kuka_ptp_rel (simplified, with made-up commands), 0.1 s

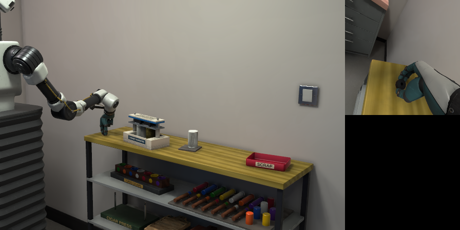R joints 37 -3 65 26 -77 -50, 597 -122 18, 1 0 -100, 62 78 1, 23, tips 15 26 124, 24 64 125, 6 65 125, -10 43 56, -22 42 51. Torso joints 443. Base. Camera -1229 -1590 567, 86 48 -19, 49 -87 2

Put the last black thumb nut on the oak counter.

GRIP(25.7)
SET_thumb({thumb_x -1.0, thumb_y -2.2, thumb_z 0.0})
SET_index({index_x 0.1, index_y 1.9, index_z -0.2})
SET_middle({middle_x 0.0, middle_y 2.0, middle_z -1.1})
